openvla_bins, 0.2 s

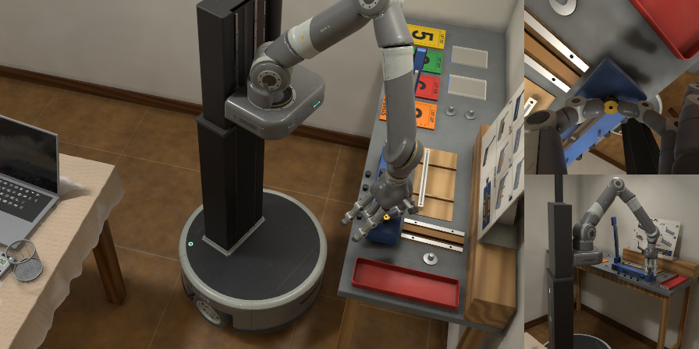R 356 128 1823, -2 67 74, -91 29 -29, 16, tips 0 -22 157, 30 114 166, 0 17 159, -30 119 162. Base. Camera 1495, 2 -67 -74

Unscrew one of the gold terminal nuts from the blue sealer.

128 128 128 129 111 109 1 128 128 128 128 125 131 128 128 128 128 124 131 128 128 128
